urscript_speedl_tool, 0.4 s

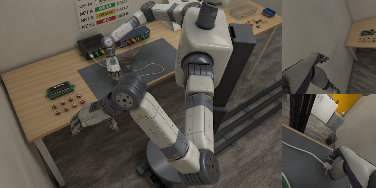R -111 1049 1057, 0 100 0, 37 0 -93, 14, tips 15 32 124, 24 61 125, 6 61 125, -10 40 59, -21 40 54. L -112 619 406, 0 100 0, 99 0 -10, 96, tips 15 12 123, 21 -106 124, 4 -106 125, -13 -107 122, -28 -104 102. Base. Camera 1097, 3 75 66, 100 -4 0

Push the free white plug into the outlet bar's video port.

speedl(in_tool([0.140, -0.125, -0.101, 0.01, 0.01, 0.64]), a=5) # right
rq_move(254) # right
set_thumb([0.000, 0.000, 0.000]) # right
set_index([0.000, 0.000, 0.000]) # right
set_middle([0.000, 0.000, 0.000]) # right
set_ring([-0.001, 0.003, -0.005]) # right
set_little([-0.001, 0.004, -0.005]) # right
speedl(in_tool([0.000, 0.000, 0.000, 0.00, 0.00, 0.00]), a=5) # left
rq_move(0) # left
set_thumb([0.000, 0.000, 0.000]) # left
set_index([0.000, 0.000, 0.000]) # left
set_middle([0.000, 0.000, 0.000]) # left
set_ring([0.000, 0.000, 0.000]) # left
set_little([0.000, 0.000, 0.000]) # left
set_base([0.000, 0.000, 0.000])
